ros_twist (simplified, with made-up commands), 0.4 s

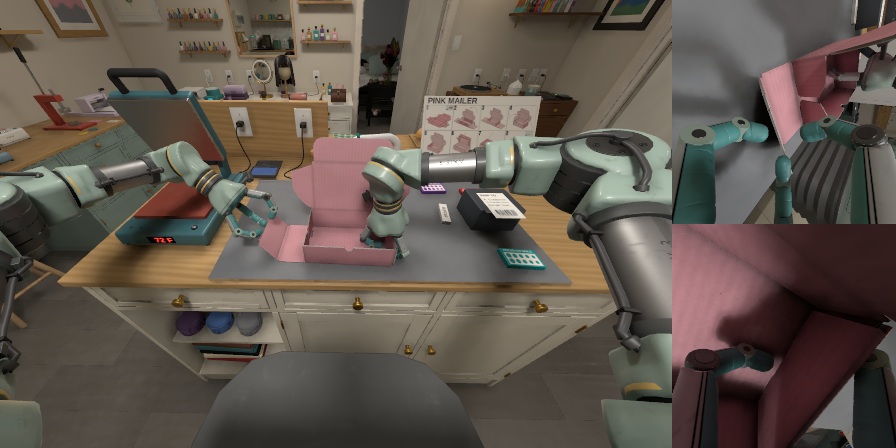R 516 -128 874, 11 -17 -98, -6 -98 17, 35, tips 0 -21 128, 24 14 132, -23 15 133. L 538 186 926, -16 -74 -65, 26 -67 70, 39, tips 0 28 132, 23 -14 133, -24 -15 133. Base. Head 1 41. Camera 108 3 1309, 75 1 -66, 2 -100 0

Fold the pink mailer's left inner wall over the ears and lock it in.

right_twist: {linear: {x: 0.000, y: 0.000, z: 0.000}, angular: {x: 0.00, y: 0.00, z: 0.00}}
right_gripper: {position: 0.039}
right_thumb: {thumb_x: 0.000, thumb_y: 0.000, thumb_z: 0.000}
right_index: {index_x: 0.000, index_y: 0.000, index_z: 0.000}
right_middle: {middle_x: 0.000, middle_y: 0.000, middle_z: 0.000}
left_twist: {linear: {x: -0.006, y: -0.003, z: -0.003}, angular: {x: 0.14, y: 0.15, z: -0.37}}
left_gripper: {position: 0.046}
left_thumb: {thumb_x: 0.000, thumb_y: 0.000, thumb_z: 0.000}
left_index: {index_x: 0.000, index_y: 0.000, index_z: 0.000}
left_middle: {middle_x: 0.000, middle_y: 0.000, middle_z: 0.000}
cmd_vel: {linear: {x: 0.000, y: 0.000}, angular: {z: 0.000}}
head: {pan: 0.00, tilt: 0.00}
